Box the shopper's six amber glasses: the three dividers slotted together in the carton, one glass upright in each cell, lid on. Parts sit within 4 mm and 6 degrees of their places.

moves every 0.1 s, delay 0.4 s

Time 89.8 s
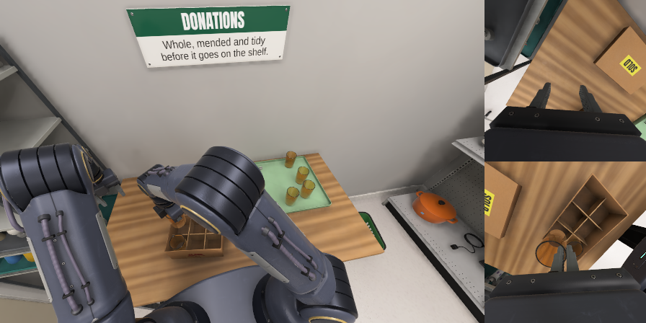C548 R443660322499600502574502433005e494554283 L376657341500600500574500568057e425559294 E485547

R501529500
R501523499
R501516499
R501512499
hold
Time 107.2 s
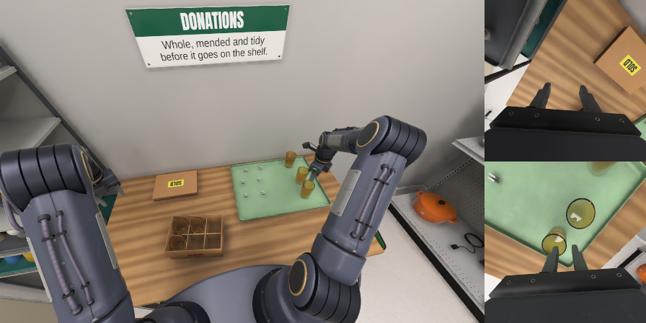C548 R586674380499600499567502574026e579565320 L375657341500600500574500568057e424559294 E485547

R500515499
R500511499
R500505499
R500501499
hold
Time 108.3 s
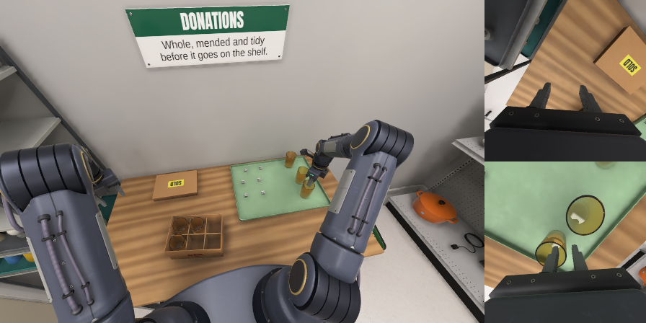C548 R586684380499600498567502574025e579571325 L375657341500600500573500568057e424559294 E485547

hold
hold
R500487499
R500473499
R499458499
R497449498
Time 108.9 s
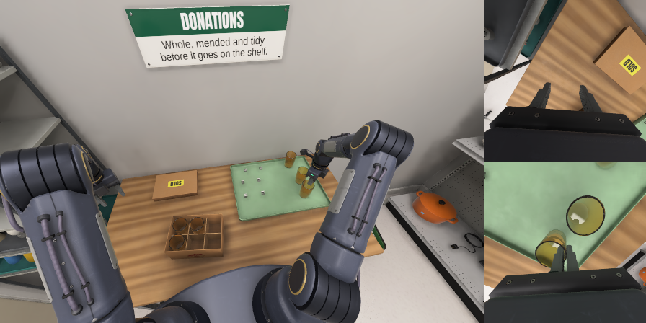C548 R586684380499600498567502574005e580571325 L375657341500600500574500568057e424559294 E485547

R491446494
R482449489
R469465482
R458479478
R452491475
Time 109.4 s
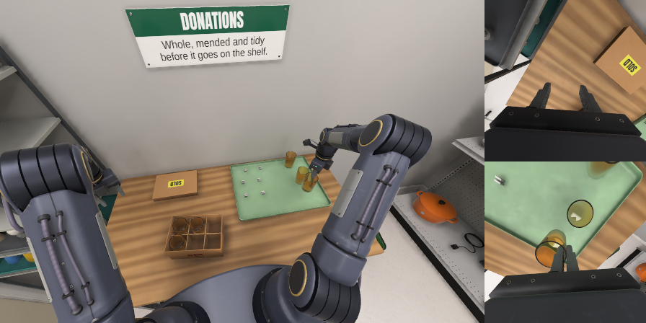C548 R585663379499600499567502574005e577560316 L375657341500600500574500568057e424559294 E485547

R450497473
R449501472
R449501472
R449501472
R450500473
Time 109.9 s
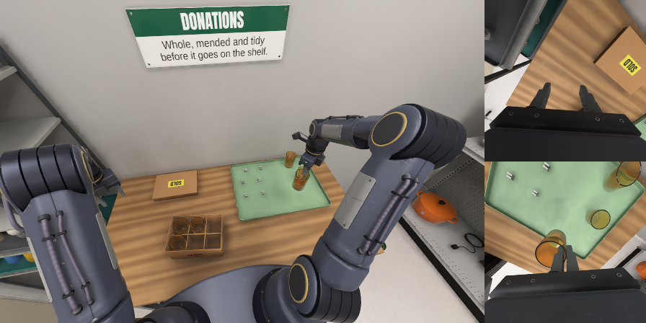C548 R561654367499600499567501574005e571549305 L375657341500600500573500568057e425559294 E485547

R451500473
R450501473
R451501473
R449501473
R450500473
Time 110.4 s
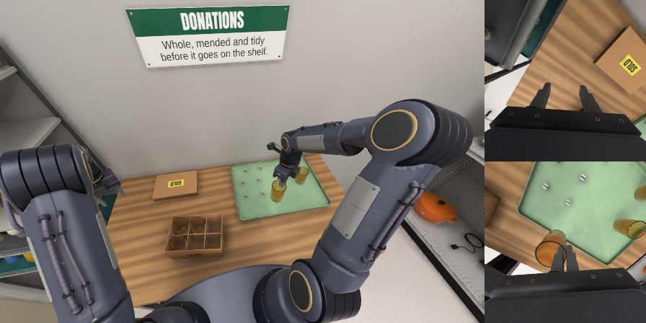C548 R535654353499600499567501574005e565545301 L375657341500600500574500568057e425559294 E485547

R451501473
R450501472
R450501473
R449500473
R449500473
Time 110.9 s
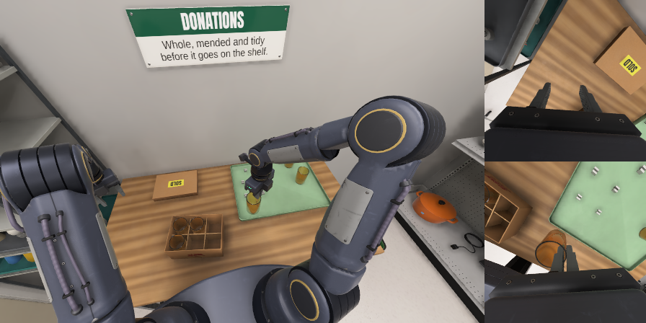C548 R512655341500600499567501574005e555543303 L375657341500600500574500568057e425559294 E485547

R451501474
R452501473500500501500
R454501475
R459500477
R465500481
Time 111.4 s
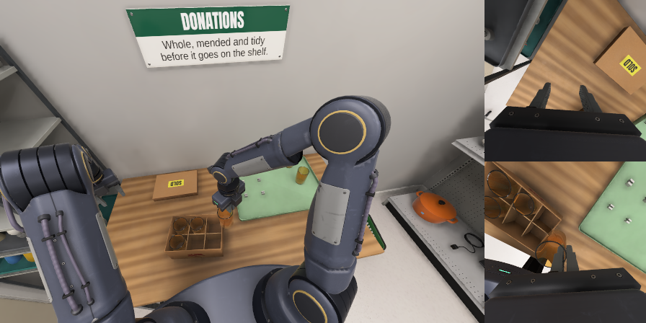C548 R483656326499600499567501574005e539544305 L376657341500600500574500568057e425559294 E485547

R472500484
R479500488
R486499491
R493499495
hold
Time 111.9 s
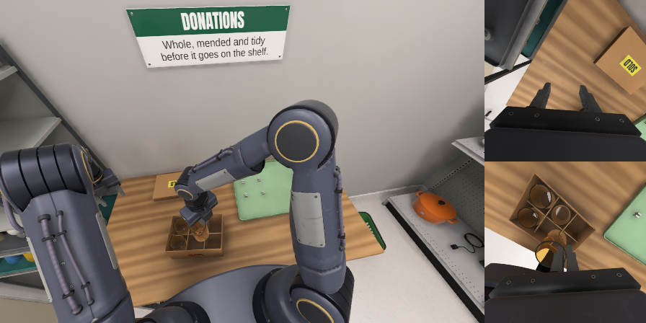C548 R464657316499600499567502574005e524547304 L376657341500600500573500568057e425559294 E485547

hold
hold
hold
R501499499
hold
hold
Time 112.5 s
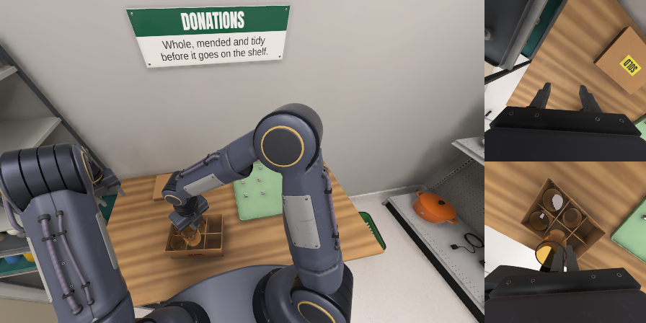C548 R461657314499600499567502574005e521547304 L376657341500600500574500568057e425559294 E485547

hold
hold
R502499500
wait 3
R501510499
R501521499
R501530498
R501533498
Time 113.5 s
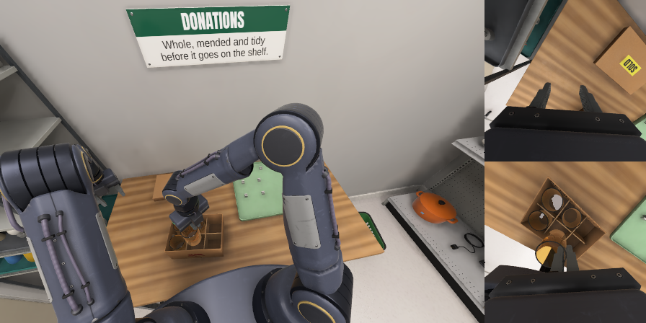C548 R461657314499600499567502574005e521547304 L376657341500600500574500568057e425559294 E485547

R501535498
R501533499
R501529499
R501522499
R501516499
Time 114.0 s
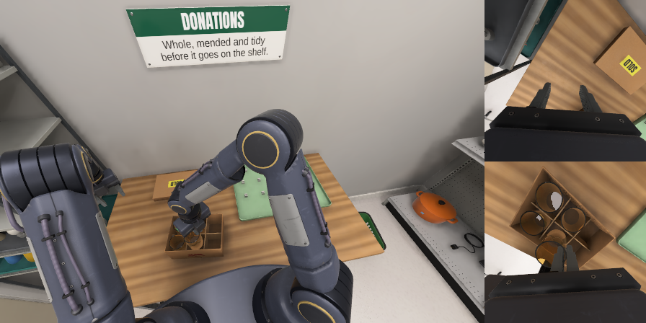C548 R461674314499600499567502574005e512553307 L376657341500600500574500568057e425559294 E485547

R501512499
R501506499
R501502499500500500521
hold
hold
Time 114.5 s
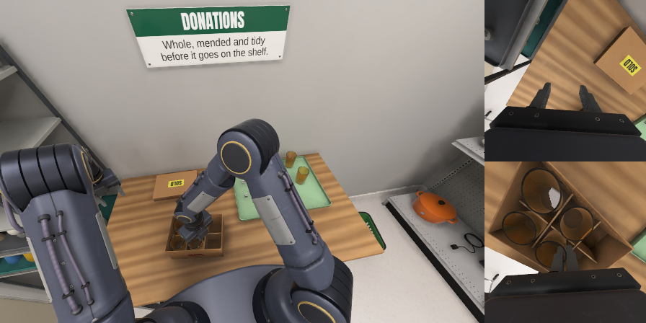C548 R461684314499600499567502574005e505559310 L376657341500600500574500568057e425559294 E485547

hold
hold
hold
R501487499
R502474500
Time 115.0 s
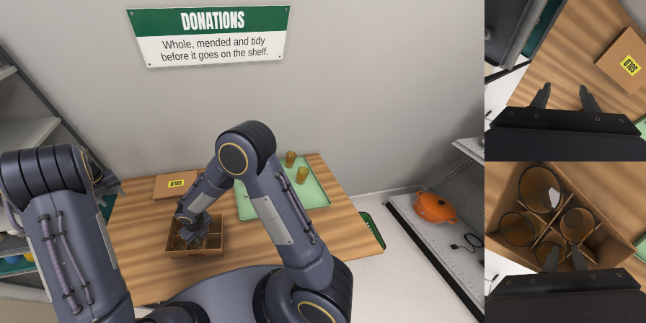C548 R461684314499600499567502574026e504560310 L376657341500600500573500568057e425559294 E485547

R506463503500501500500
R513461508500503500500
R526471517500505500500
R538486526500507500500
R546496533500509500500
R547500533500509499500
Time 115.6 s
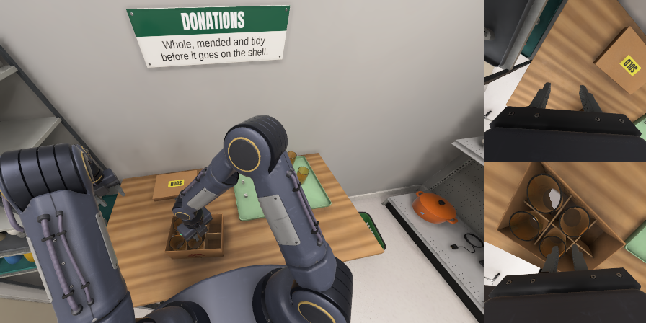C548 R462673315499600499568502574026e514552307 L376657341500600500574500568057e425559294 E485547

R548502533500509499500
R546503532501509499500
R547503533501510499500e529502510
R547502533501509499500
R548502533500509500500
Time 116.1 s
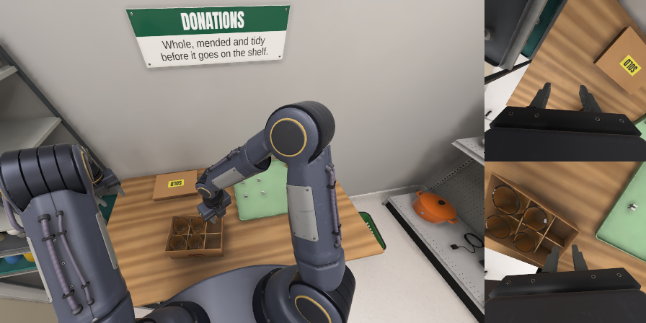C548 R482668329499600499577502564026e531549311 L376657341500600500574500568057e425559294 E485547

R547502533500509500500
R547503533501509499500
R546503533501509499500
R547502534501510499500
R547502533500510499500
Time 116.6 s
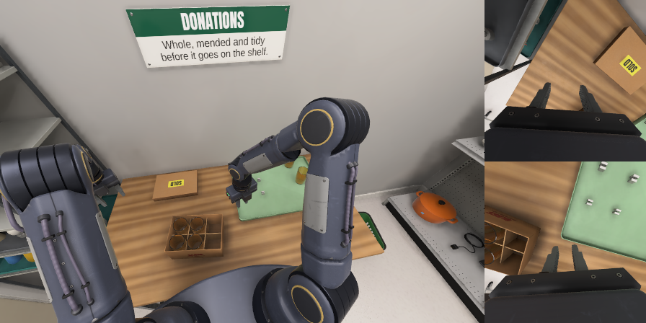C548 R509670349499600499587501548026e545550315 L375657341500600500574500568057e425559294 E485547

R546502532500509499500
R546502532501509499500
R546502533501509500500
R546503532501509500500
R546503532500509499500
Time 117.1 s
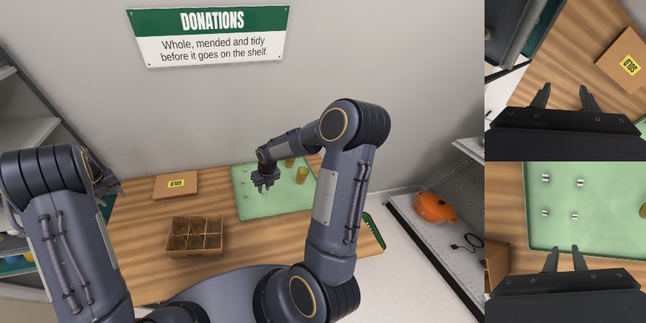C548 R530671364501600499594499535026e555554319 L375657341500600500574500568057e425559294 E485547

R546502533501509499500
R542502530501508499500
R539502527501508499500
R532501522500507499500
R527501519500505500500
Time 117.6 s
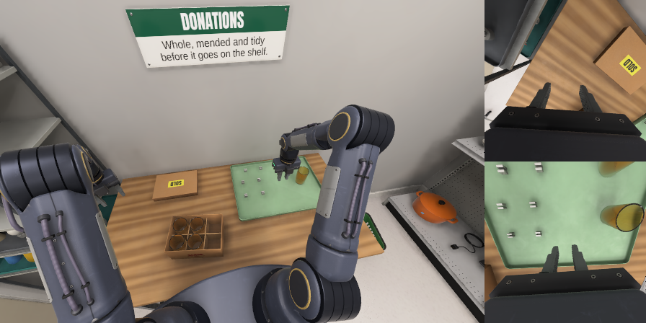C548 R554673382501600500598499519026e564562325 L375657341500600500574500568057e424559294 E485547

R519500514501504500500
R515500510
R507499504
hold
hold
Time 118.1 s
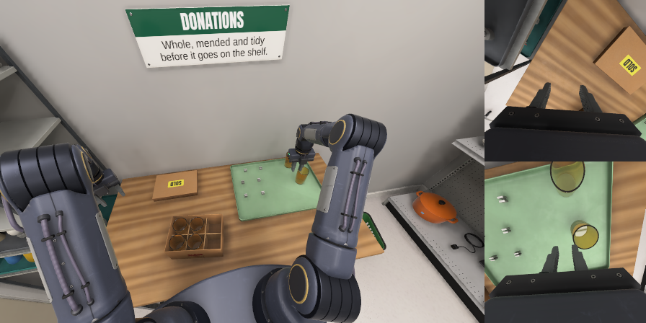C548 R572674395502600500600498507026e568571330 L375657341500600500574500568057e425559294 E485547

hold
hold
hold
hold
R499499499500501500500
R499499498
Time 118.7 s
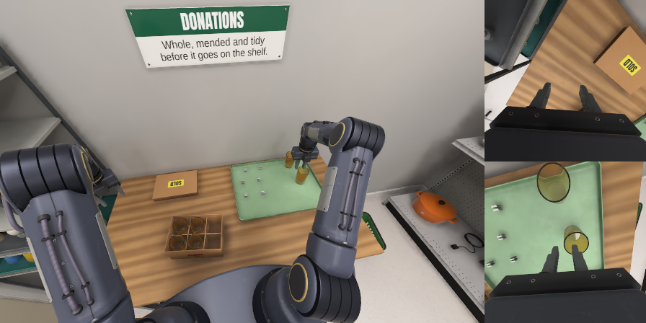C548 R574674397502600500600498506026e569572331 L375657341500600500573500568057e424559294 E485547

hold
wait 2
R500507499
R500514499
R500519499
R500518499
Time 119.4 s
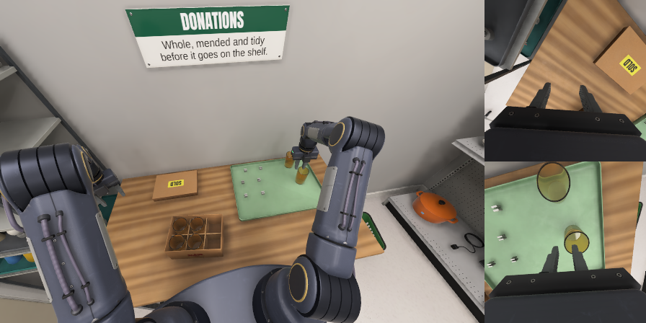C548 R574674397502600500600498505026e569572331 L375657341500600500574500568057e424559294 E485547

R500515498
R500511498
R501505499
R500501499
hold
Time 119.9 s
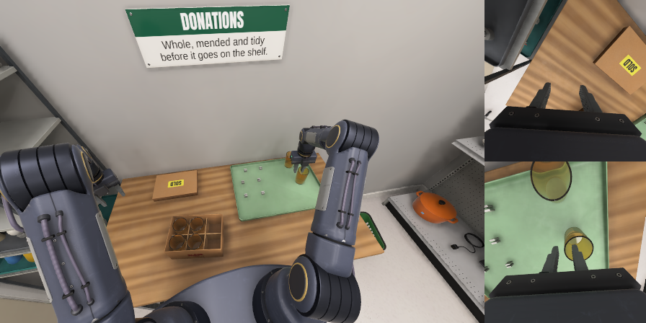C548 R574683396502600500600498505026e569576334 L375657341500600500574500568057e424559294 E485547

R499499499500500500474
R500499499
hold
hold
hold
hold
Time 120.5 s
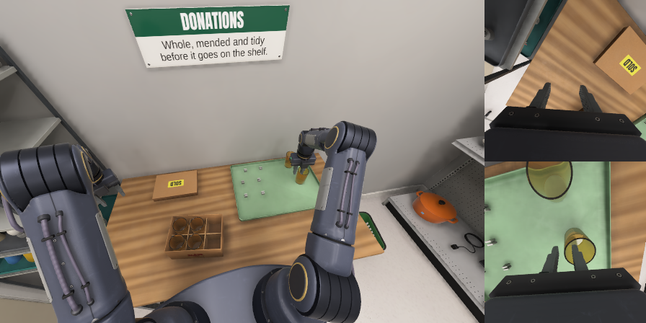C548 R574684396502600500600498505026e569577334 L375657341500600500573500568057e424559294 E485547

hold
hold
R500487499
R500473499
R499457499
R497447497
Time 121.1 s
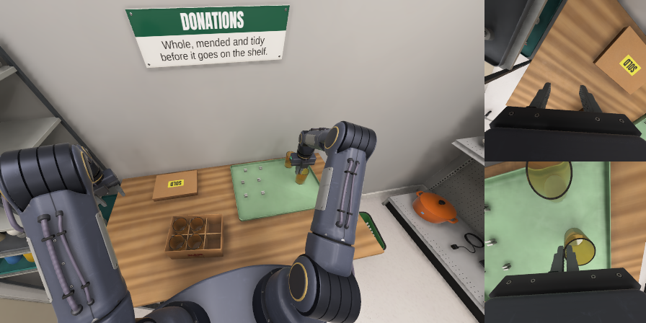C548 R574684396502600500600498505005e569577334 L375657341500600500574500568057e424559294 E485547

R491445492500501500500
R483449485500504500500
R470464476500506500500
R460479469500508500500
R455492465500509500500
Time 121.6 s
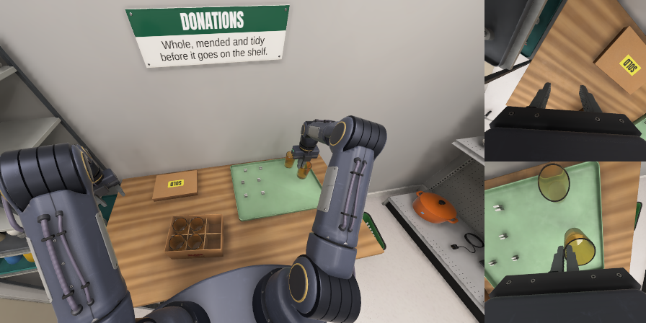C548 R574666396502600500600498504005e568566326 L375657341500600500574500568057e424559294 E485547

R455498464500510500500
R455501463499510500500
R455501464499510500500
R455501464500510500500
R455501464500509500500
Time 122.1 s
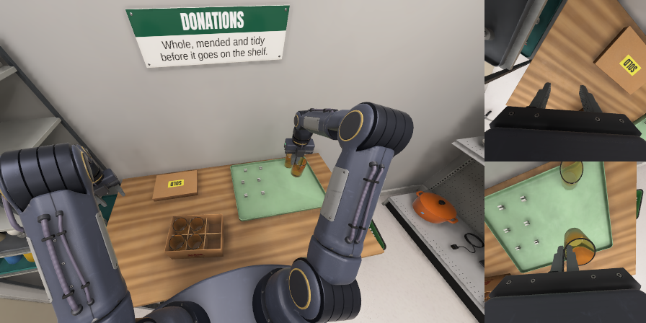C548 R556653382502600501600498491005e561552314 L375657341500600500573500568057e425559294 E485547

R454500463500510500500
R455500464500510500500
R455501464500510501500
R455501464500509501500e484496494
R453501464500510500500e482497495
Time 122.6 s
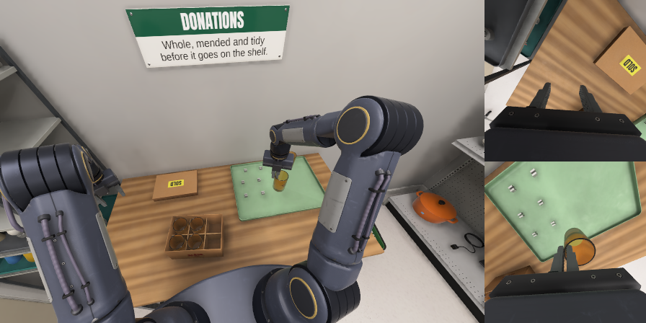C548 R530654362503600500596497472005e553546307 L375657341500600500574500568057e425559294 E485547

R454501464500510500500e478497495
R454501464499510500500
R455501463499510500500
R454501463500510500500
R455500464500510501500
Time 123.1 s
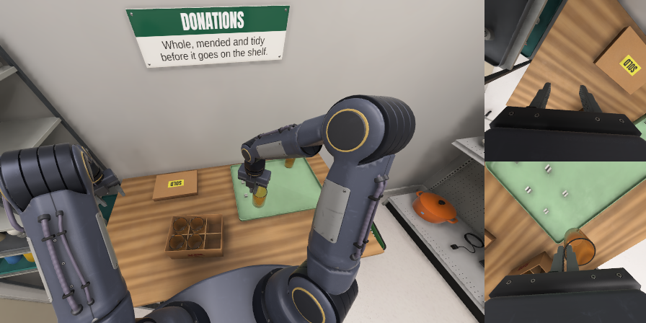C548 R508655345503600500590498457005e544543303 L375657341500600500574500568057e425559294 E485547

R458500466500509501500
R462501469500508500500
R466501473500507500500
R473500478500506501500
R481499484500505501500
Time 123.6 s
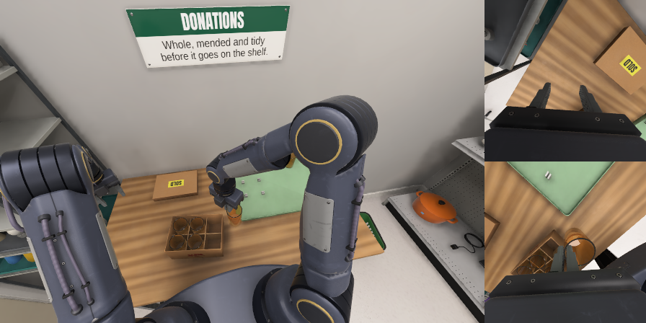C548 R485656327502600499582497442005e530542298 L376657341500600500574500568057e425559294 E485547

R488499489500503500500
R494500494
hold
R501499499
hold
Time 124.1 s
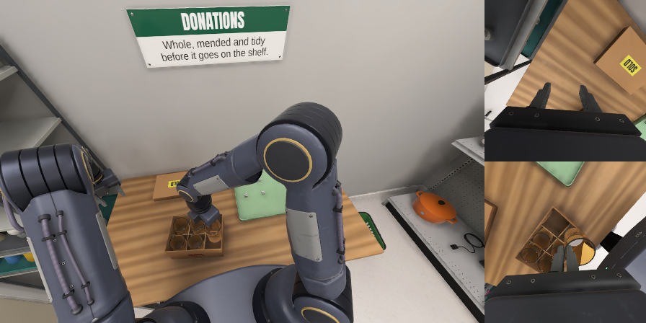C548 R470657315502600499574498433005e520543294 L376657341500600500574500568057e425559294 E485547

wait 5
R502499500
hold
hold
R502499499
hold
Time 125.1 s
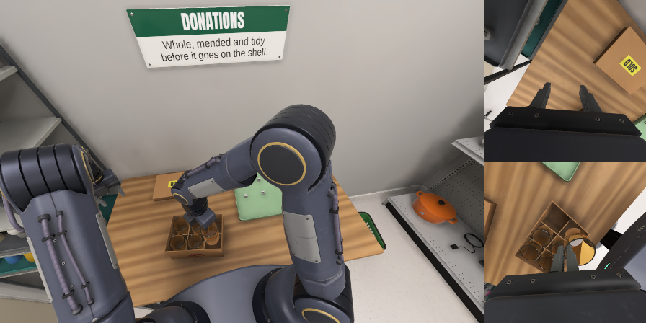C548 R469657315502600499574498433005e519543294 L376657341500600500574500568057e425559294 E485547

R501501499
R501510499
R501521499
R501530499
R500533499
R500535499
R500533499
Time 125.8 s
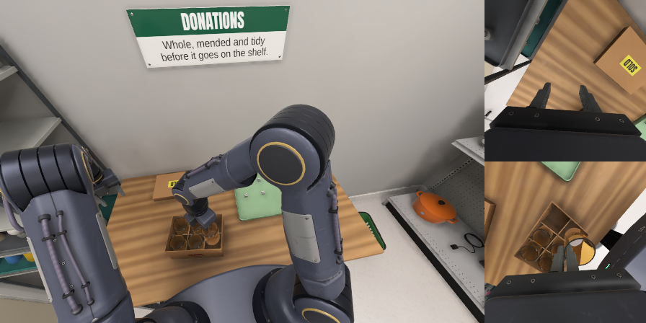C548 R469660315502600499574498433005e517545295 L376657341500600500573500568057e425559294 E485547

R501529499
R501523499
R501516499
R501511499
R501506499
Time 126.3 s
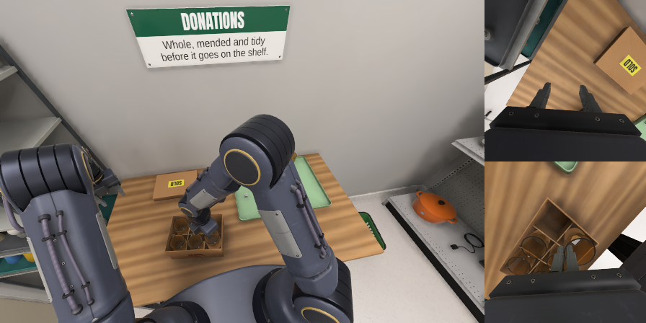C548 R469679315502600499574497433005e505553300 L376657341500600500574500568057e425559294 E485547

R501502499500500500521
hold
hold
hold
hold
